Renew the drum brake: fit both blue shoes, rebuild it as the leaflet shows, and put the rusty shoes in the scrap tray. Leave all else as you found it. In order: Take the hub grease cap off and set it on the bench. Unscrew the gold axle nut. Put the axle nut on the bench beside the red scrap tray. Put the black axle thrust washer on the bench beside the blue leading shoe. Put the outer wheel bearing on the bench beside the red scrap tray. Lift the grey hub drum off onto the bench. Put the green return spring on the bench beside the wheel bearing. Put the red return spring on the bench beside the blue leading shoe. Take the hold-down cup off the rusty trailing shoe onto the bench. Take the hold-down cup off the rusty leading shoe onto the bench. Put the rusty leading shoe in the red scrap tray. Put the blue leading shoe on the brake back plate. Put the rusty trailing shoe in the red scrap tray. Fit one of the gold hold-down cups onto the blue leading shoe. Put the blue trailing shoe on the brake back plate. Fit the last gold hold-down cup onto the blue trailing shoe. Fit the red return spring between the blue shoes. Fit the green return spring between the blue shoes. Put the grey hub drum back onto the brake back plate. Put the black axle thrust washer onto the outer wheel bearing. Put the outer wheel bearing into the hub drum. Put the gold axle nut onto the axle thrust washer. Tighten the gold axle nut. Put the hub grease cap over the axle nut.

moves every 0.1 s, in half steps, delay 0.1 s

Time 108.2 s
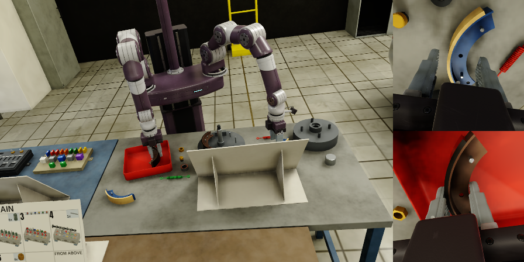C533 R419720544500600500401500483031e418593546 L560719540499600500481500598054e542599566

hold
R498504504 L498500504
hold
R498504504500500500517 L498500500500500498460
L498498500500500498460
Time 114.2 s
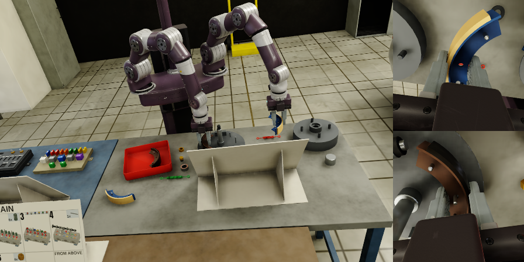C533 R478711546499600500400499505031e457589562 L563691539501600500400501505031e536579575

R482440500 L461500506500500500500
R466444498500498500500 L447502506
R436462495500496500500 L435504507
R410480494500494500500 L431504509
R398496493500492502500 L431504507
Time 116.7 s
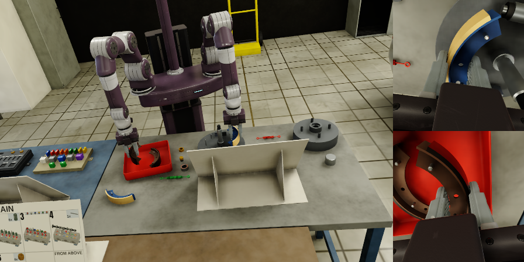C533 R393710539500600500401500483031e395583548 L515704544500600500400500505031e511581567

R502498502
Re507506525
Re506504523 L502498502
Re505504525
Re505504525
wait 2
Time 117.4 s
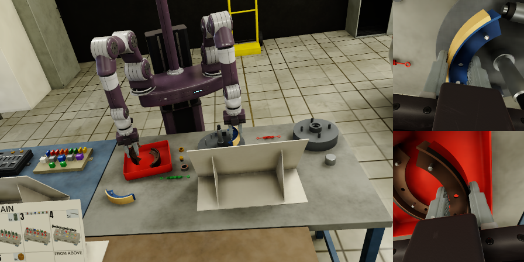C533 R393710539500600500401500483031e396584549 L515704544500600500400500505031e511581567

hold
L500500502
L500504502
L500506502
L502508502
L502510504
L500510504
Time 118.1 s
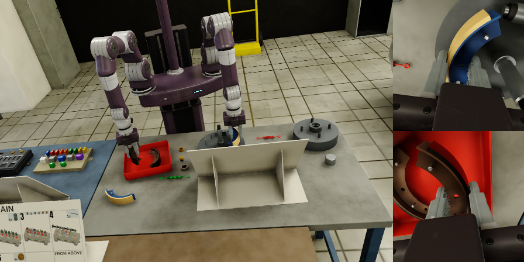C533 R393710539500600500401500483031e396584548 L515706544500600500400500505031e511583566

L500508502
L500508502
L500508502
L500508502
L502508502
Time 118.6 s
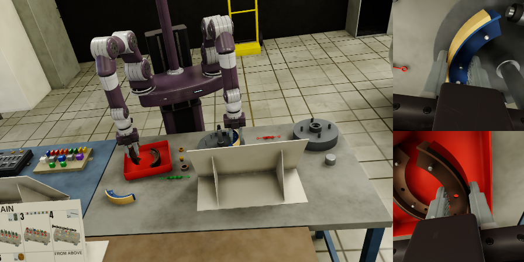C533 R393710539500600500401500483031e396584548 L515709544500600500400500505031e512586565

L502506502
hold
L500500502
hold
hold
R502516502
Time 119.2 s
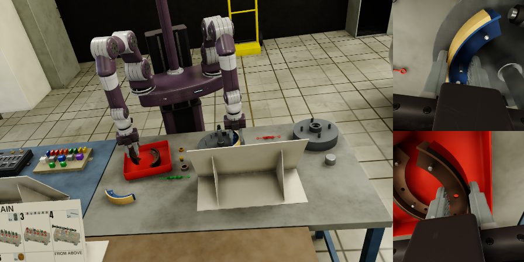C533 R393710539500600500401500483031e396584548 L515711544500600500400500505031e512587564

R502534502e493534471 Le500502502
R502546502500500500500
R500550502
R502538502
R502520502500500500517 L500502502500500500517
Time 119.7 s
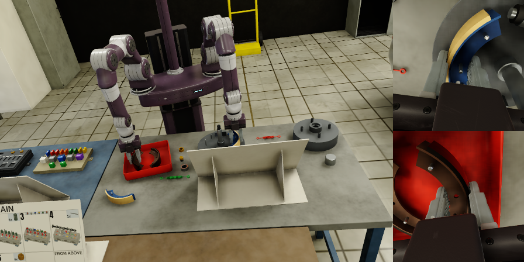C533 R394721539500600500401500483031e394593542 L515711544500600500400500505031e512587564

R502506504
L502500502
hold
hold
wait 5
R502478502 L500474502
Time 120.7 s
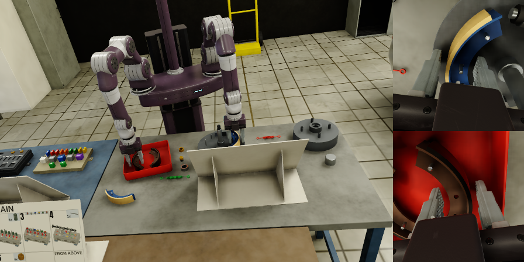C533 R394723539500600500401500483048e394596541 L515711544500600500400500505048e512587564

R502458500498498500500 L504452500
R501444494500494500500 L519444490
R500438480500488500500 L541450476
R502450448500474500500 L567474457
R504470420500460500506 L586500445502500500484
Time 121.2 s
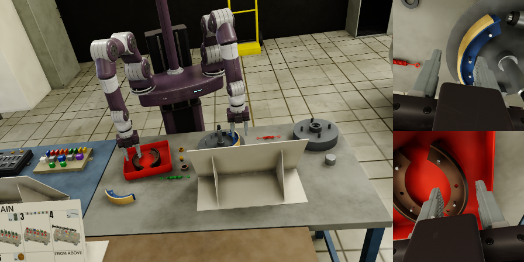C533 R394710534500600500404500472048e397584545 L523700539500600500400500506048e516580569

R504486406502452500500 L593516437
R498494401502448500500 L593520437
R490498400500448500500 L593520441
R484498404498448500500 L588520445
R476498407498448500500 L573516455
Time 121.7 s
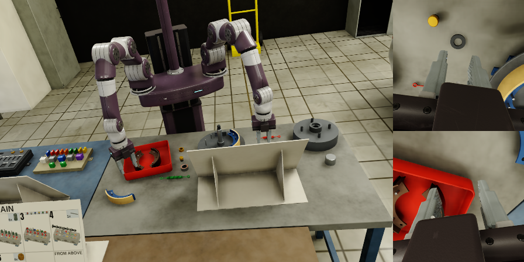C533 R393708509500600501424501435054e398587539 L546704523499600501400499506032e527590563

R470500406498448500500 L552512467
R465500410498450500500 L526506483
R465498416498452500500 L508502497
R470498439498464502500
R480498462498478502500
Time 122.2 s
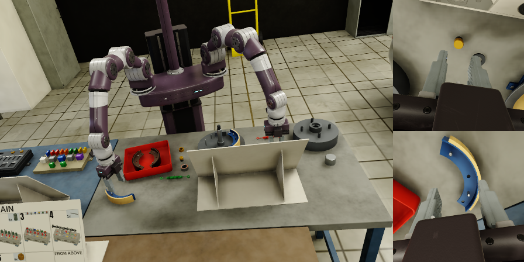C533 R385709485500600502462502408054e394598531 L555707517500600501400500506032e534599560

R492498481496490500500
hold
hold
R500498502500500502500
hold
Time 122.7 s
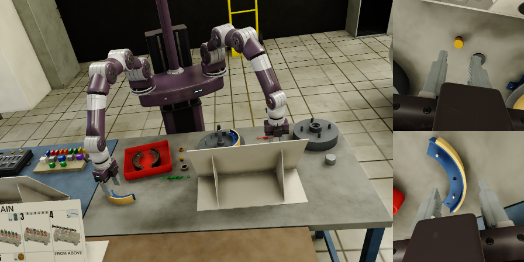C533 R383709481500600500468500405054e393601529 L555707517500600501400500506032e533599560

hold
R497514506500502500500 L500514500
R497532510498504500500 L500532500
R497552508 L500552502
R500564504 L500564502498500500500
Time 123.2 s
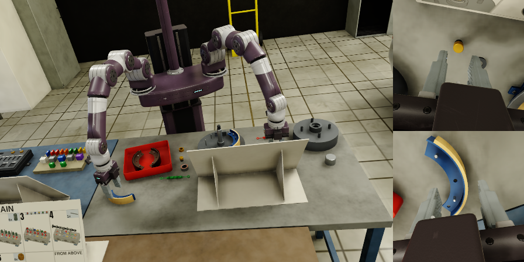C533 R383714482499600500467500406054e393604528 L555711517500600501400500506032e534601559

R500552502500500500500 L500552502
R500530502 L500530502
R500512504 L500512504
hold
hold
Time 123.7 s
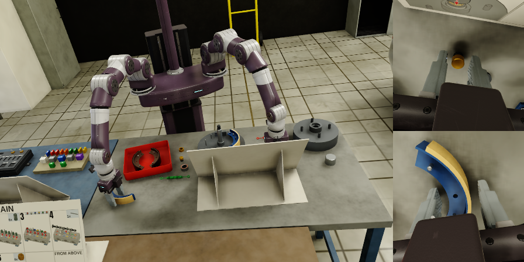C533 R382724482500600500467500406054e392613526 L555722517500600500400500506032e535610557

R500498500500500500460 L500498502500500500468
R500498500500500500460
R500498502500500500460
R500498502500500500490
R500498504500500500490
R502498504500500500490
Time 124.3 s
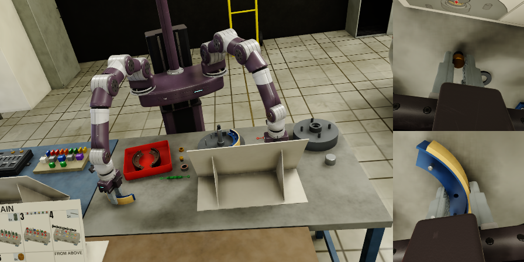C533 R382724482500600501467500406031e392613526 L555721517500600500400500506017e535610557

hold
hold
R500498502
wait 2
R502480502 L502480502
R509460509 L502458502
R531446527 L504430504
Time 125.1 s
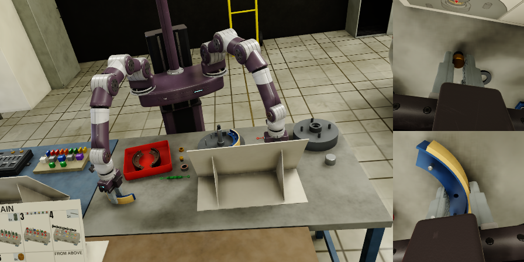C533 R383723482500600501467500406031e393612526 L555720517500600500400500506017e535609557

R555442550 L507410509
R572446562 L509402511
R579456567 L509404511
R581466569 L507424509
R583474571 L505448507
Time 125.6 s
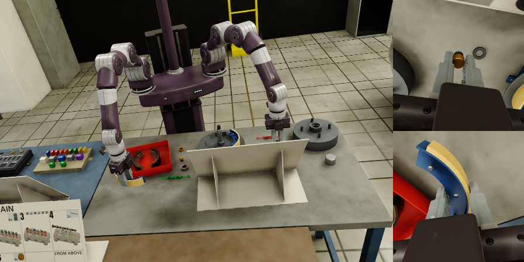C533 R397709495499600500467499406031e402594533 L557698519500600500400500505017e533592563

R583480571502504498500 L504472504
R583484573502510498500
R585484573500522498500
R587484570500536498500
R590486566502548498500
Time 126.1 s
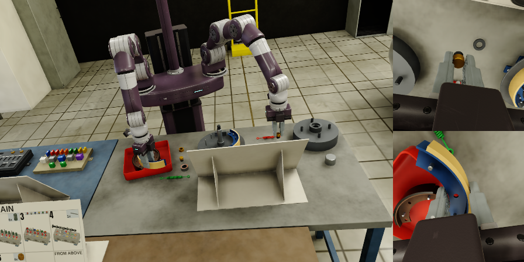C533 R419704513499600499459499409031e416583542 L558691519500600500400500506017e533588566

R594486560502554498500
R597484557500556498500
R597484553500556498500
R597486553502558498500
R597486553500558496500
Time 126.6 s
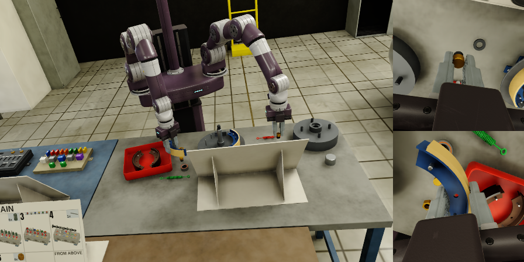C533 R444701529498600499421498439031e433578553 L558691519500600500400500506017e533588566

R597486553500558496500
R597488555500558496500
R591500552502554498500
R582514545502548498500
R555526530500532498500
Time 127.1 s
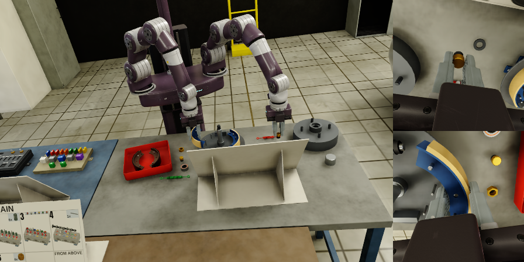C533 R472699544498600500400498493031e451580565 L558691519500600500400500506017e533588566

R527532515500516498500
R507522507
R500508502500502498500
hold
hold
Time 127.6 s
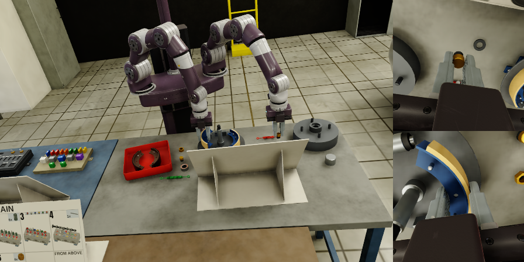C533 R478705546499600500400499504031e455584564 L558691519500600500400500506017e532588566

hold
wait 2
L496496502
hold
L496498502
hold
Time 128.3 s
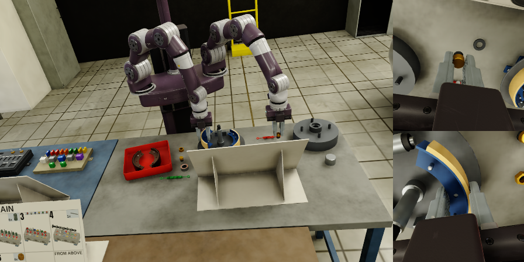C533 R478705546499600500400499504031e455584564 L558691519500600500400500506017e532587566

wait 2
R498500502
R498504502500500498500
R498506502
R498508502
R498508502
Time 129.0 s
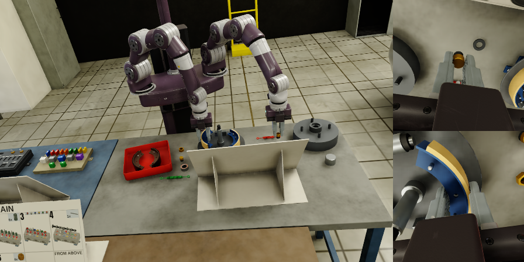C533 R478706546500600500400499504031e455585564 L558691519500600500400500506017e532588566

R498508502
R498510502
R498510502
R498508502
R496508502
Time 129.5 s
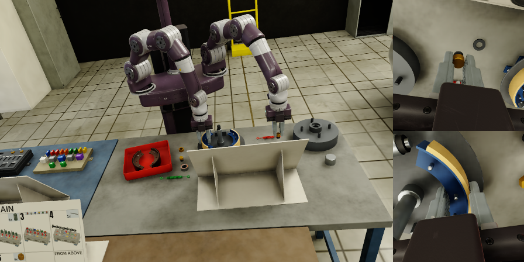C533 R478709546500600500400500504031e457587563 L558691519500600500400500506017e532588566

R496508502
R498506502
hold
hold
R498502502500502500517
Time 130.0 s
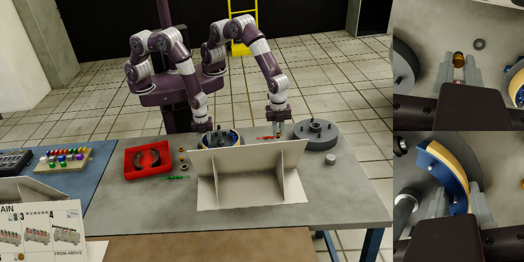C533 R478711546499600500400499504031e457589562 L558691519500600500400500506017e532588565

hold
hold
hold
R498492502 L494496503
R498476502 L481498512
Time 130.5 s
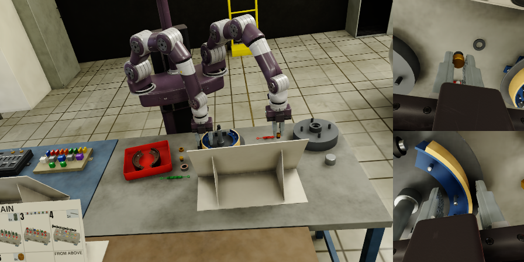C533 R478712546499600500400499505048e458589562 L558691519500600500400500506017e532588565

R494458499 L461500522
R478444498 L436500535
R459446492 L419500546
R431472483 L410502551
R410502476500502500484 L410504551
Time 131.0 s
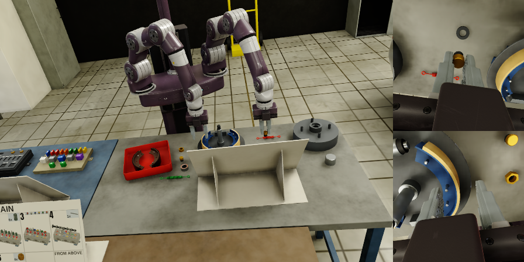C533 R472700545500600500400500505048e451580564 L543691528501600500400501506017e526582568

R402522474 L412504549
R406530476 L412506549
R425528482 L412510551
R449520489 L420516548
R474510495 L444522534
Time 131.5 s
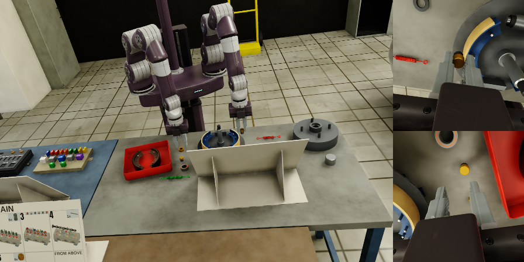C533 R450706539500600501400500506032e440581555 L520694541501600500400501506017e513575573

L468526519
R500500502 L487516509
hold
L500498502
hold
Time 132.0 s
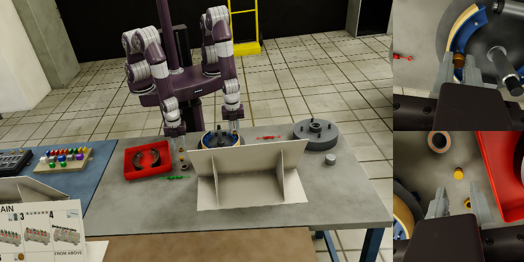C533 R448707538500600501400500506032e438582554 L514698544500600500400500506017e509577572

hold
L500500502
L500504502
L500506502
L500508502
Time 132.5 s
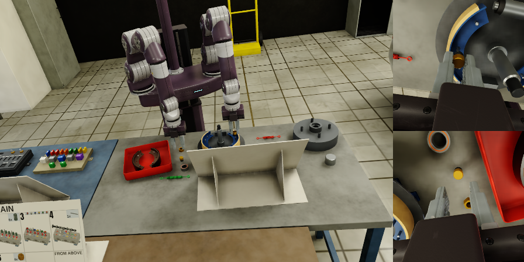C533 R448707538500600501400500506032e438582554 L514699544500600500400500506017e510577571

L498510502
L498510502
L500510502
L500510502
L500510502
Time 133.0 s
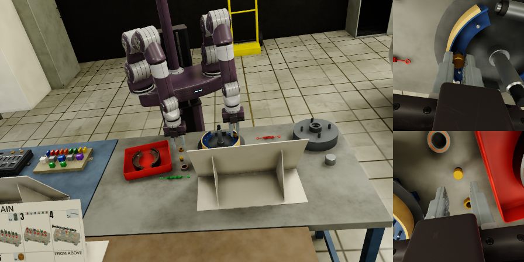C533 R448707538500600501400500506032e438582554 L514702544500600500400500506017e510579570

L498510502
L498508502498500500500
L498508502
L500510502
L500514502
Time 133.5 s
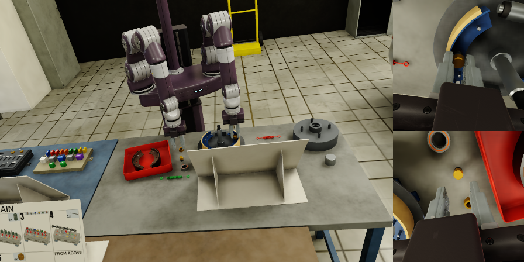C533 R448707539500600500400500506032e438582554 L514704544500600499400500506017e510581568

L500512502
L500500500
L498500502
hold
hold
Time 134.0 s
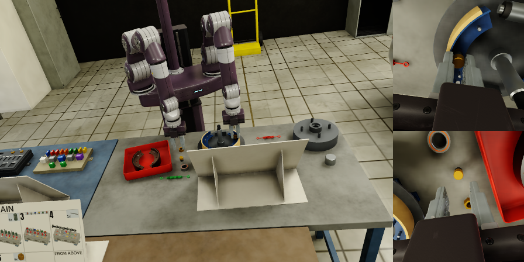C533 R448707538500600501400500506032e438582554 L514704544500600500400500506017e510581568

hold
hold
R498514502
R498534502
R498554500
R498562500
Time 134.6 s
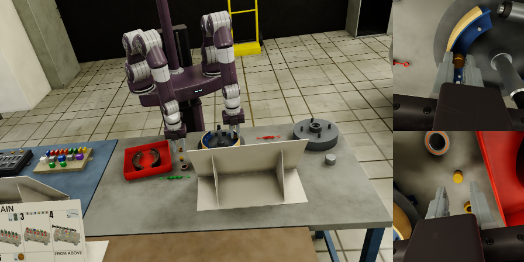C533 R448714538499600501400499505032e440588550 L514704544500600500400500506017e510581568

R498550502
R498530502
R500512502
R500502502
hold
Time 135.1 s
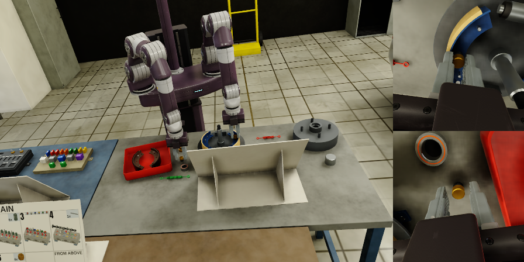C533 R448722538500600501400500506032e442595547 L514704544500600500400500506017e510581568

R498498502500500500468 L498500502500500500515
hold
hold
hold
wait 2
R500486502 L500474502
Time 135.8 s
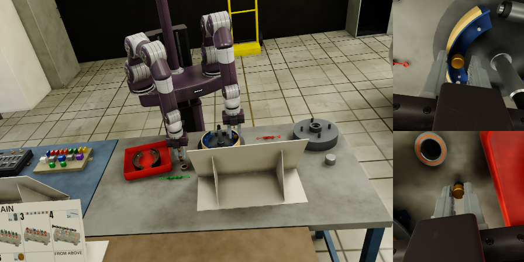C533 R448722538500600501400500506017e442595547 L514704544500600500400500506032e510582568

R504470502 L500448502
R517452506 L500424504
R533440512 L504414504502500500533
R549436515 L527438513506500501500
R557436516 L552478522512500499500
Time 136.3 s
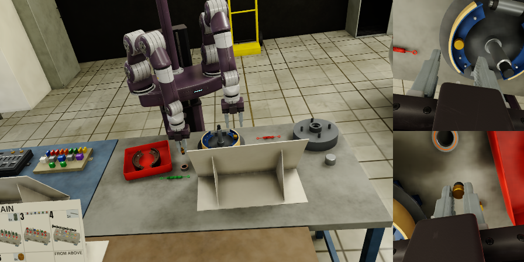C533 R453711540500600500400500506017e443587552 L515688544500600500400500506063e509571577

R561438516 L575518528516500500500
R563440517 L587544531516500500500
R564446519 L591556536516500498500
R568456521 L591560538517500496500
R562480521 L589560538517500496500
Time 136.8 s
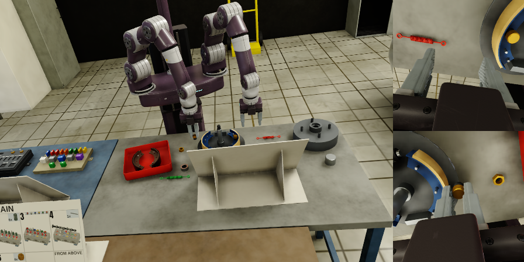C533 R470695544499600500400499506017e446576564 L536696552500599514400499506065e522576574

R551504515 L585558535516502498500
R531522509 L569546527514502498500
R512526505 L548532521510500497500
R500516502 L523516512
hold
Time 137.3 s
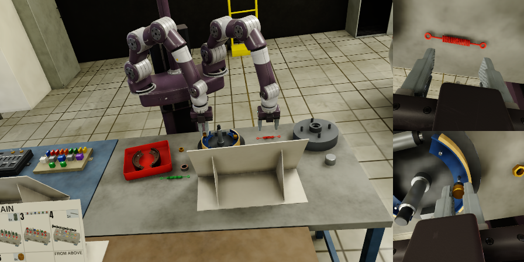C533 R479698546499600501400499506017e453579567 L555709559500597526400498506065e537590570

hold
hold
R500500502
R500502502
R498502502498500500500
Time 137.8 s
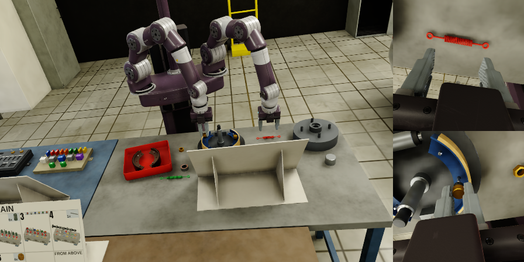C533 R479699547499600500400499506017e453580566 L555709559501597526400499506065e537591570

R498506502 L498498502
R496508504
R496510502
R498510502
R498510502
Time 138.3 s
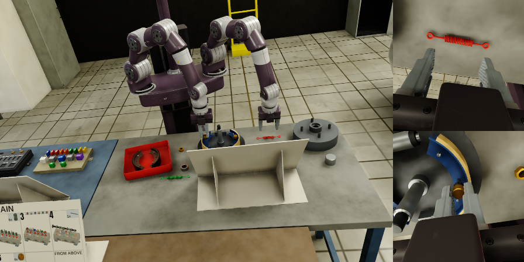C533 R479701547499600500400499506017e454581566 L555709559501597526400499506065e537591570

R498510502
R498510502
R498510502
R498510502
R498510502
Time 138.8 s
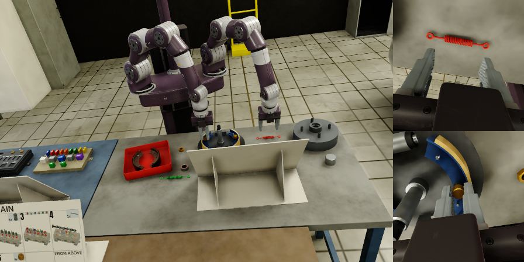C533 R479704547499600499400499506017e455583565 L555709559501597526400499506065e537591570

R498510502
R498514502
hold
R498498502
hold
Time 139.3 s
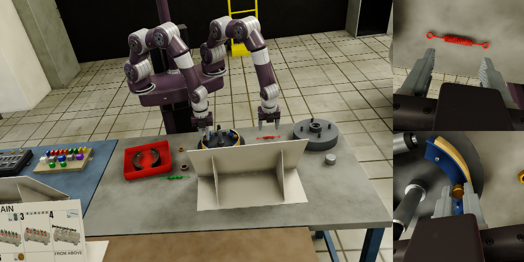C533 R479705547499600499400499506017e456584565 L555709559501597526400499506065e537591570

hold
hold
hold
hold
L499512508
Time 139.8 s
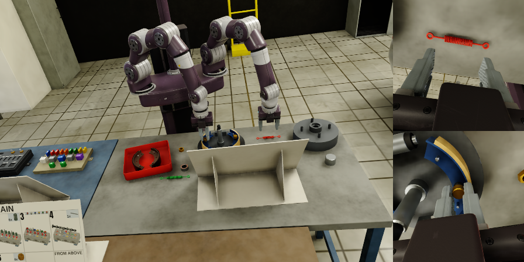C533 R479705546500600500400500506017e456584565 L555709559501597526400499506065e537591570

L498530516
L500550518
L500560518
L499548512
L497530506
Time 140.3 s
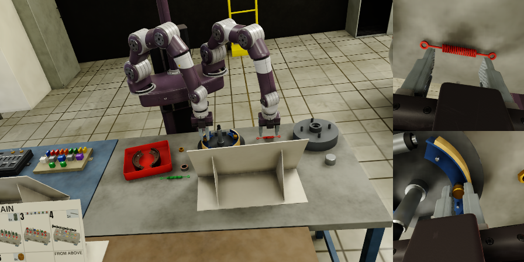C533 R479705546500600500400500506017e456584565 L555721563500596526400499506065e540599568

L498512502
hold
hold
R500498502500500500515 L498498502500500500460
L498498502500500500460
